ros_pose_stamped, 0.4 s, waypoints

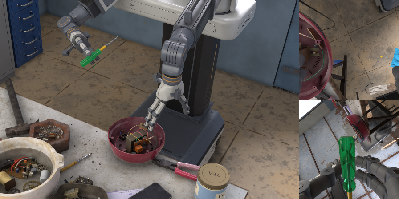R 537 -112 901, 54 84 -1, -45 28 -85, 15, tips 0 -17 145, 12 15 146, -12 15 146. L 663 273 863, -1 1 -100, -89 46 2, 126, tips 0 75 145, 12 -74 146, -12 -74 147. Camera 1684 701 1753, -72 -35 -60, -48 88 6
right_pose: {position: {x: 0.5375, y: -0.1115, z: 0.9006}, orientation: {x: -0.600, y: 0.383, z: -0.004, w: 0.702}}
right_gripper: {position: 0.0152}
right_thumb: {thumb_x: 0.0000, thumb_y: -0.0174, thumb_z: 0.1453}
right_index: {index_x: 0.0115, index_y: 0.0149, index_z: 0.1458}
right_middle: {middle_x: -0.0115, middle_y: 0.0150, middle_z: 0.1460}
left_pose: {position: {x: 0.6633, y: 0.2734, z: 0.8632}, orientation: {x: 0.517, y: -0.856, z: -0.007, w: 0.004}}
left_gripper: {position: 0.1261}
left_thumb: {thumb_x: 0.0000, thumb_y: 0.0754, thumb_z: 0.1453}
left_index: {index_x: 0.0115, index_y: -0.0739, index_z: 0.1465}
left_middle: {middle_x: -0.0115, middle_y: -0.0744, middle_z: 0.1467}

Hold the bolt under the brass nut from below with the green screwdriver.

right_pose: {position: {x: 0.5190, y: -0.1125, z: 0.8869}, orientation: {x: -0.404, y: 0.585, z: 0.278, w: 0.647}}
right_gripper: {position: 0.0010}
right_thumb: {thumb_x: 0.0000, thumb_y: 0.0049, thumb_z: 0.1351}
right_index: {index_x: 0.0115, index_y: -0.0010, index_z: 0.1392}
right_middle: {middle_x: -0.0115, middle_y: -0.0004, middle_z: 0.1391}
left_pose: {position: {x: 0.6633, y: 0.2734, z: 0.8631}, orientation: {x: 0.517, y: -0.856, z: -0.006, w: 0.003}}
left_thumb: {thumb_x: 0.0000, thumb_y: 0.0755, thumb_z: 0.1452}
left_index: {index_x: 0.0115, index_y: -0.0740, index_z: 0.1464}
left_middle: {middle_x: -0.0115, middle_y: -0.0742, middle_z: 0.1468}
